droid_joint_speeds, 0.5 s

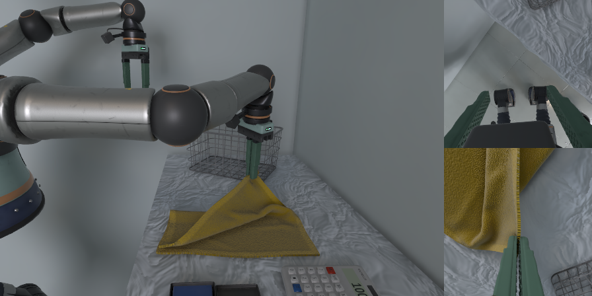R joints 89 58 -80 72 -90 92 -155, 523 -405 104, 10 9 -99, 19 98 11, 3. L joints 125 0 -107 56 128 -97 53, 474 -5 272, 0 0 -100, 0 -100 0, 80. Torso joints 232. Camera -75 -805 361, 74 62 -26, 65 -76 3

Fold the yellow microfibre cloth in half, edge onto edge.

[0.03, 0.38, 0.15, -0.09, 0.18, 0.02, 0.12, 0.98, 0.00, 0.00, 0.00, 0.00, 0.00, 0.00, 0.00, 0.00, 0.000]
